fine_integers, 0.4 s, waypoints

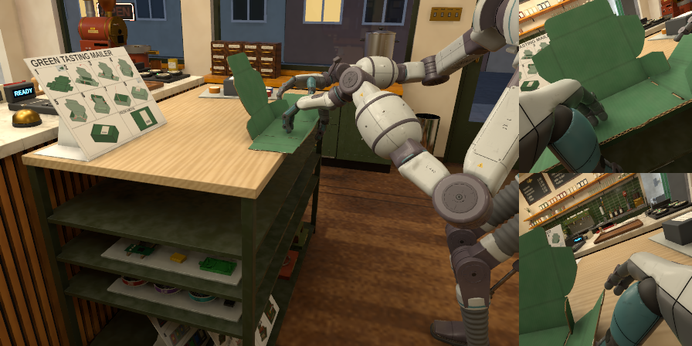R 780 -227 922, 23 81 -54, 97 -19 12, 100, tips 20 -2 153, 30 118 155, 6 118 155. L 679 60 875, 22 -22 -95, -97 2 -23, 78, tips 22 -9 153, 30 -107 154, 6 -107 154. Base. Camera 469 1294 1240, 26 -88 -39, -96 -29 1
77999,-22698,92216,-17804,-15673,-10895,9993,2049,-230,15286,2989,11793,15472,595,11812,15455,67859,6011,87500,-21362,22369,-4972,7814,2151,-865,15317,2965,-10693,15434,596,-10747,15419,0,0,0

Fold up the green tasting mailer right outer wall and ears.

79908,-18451,91224,-15435,-16369,-8990,9883,2181,-163,15303,2984,11820,15466,598,11741,15452,67818,5943,86705,-21581,22566,-4771,7595,2160,-877,15320,2963,-10712,15434,495,-10342,15617,-10,3,-1
